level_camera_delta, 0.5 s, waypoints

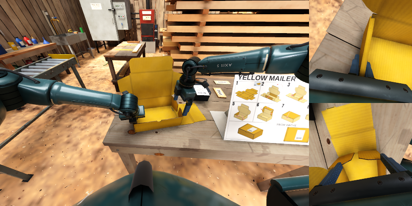R 133 364 400, -6 100 0, 21 1 -98, 110. L -109 428 369, -9 89 46, 98 0 18, 10. Base. Camera 450, 0 66 75, 100 0 0

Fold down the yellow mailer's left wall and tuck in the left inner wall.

R500506501499500499501 L499526500500501500503 B500500500
